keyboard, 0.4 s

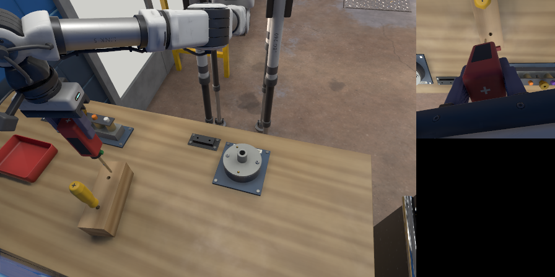R -317 410 337, 0 100 0, -100 0 10, 42. Base. Camera 681, -8 80 59, 100 10 0

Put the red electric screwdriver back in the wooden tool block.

> a15 f5 s1 x13
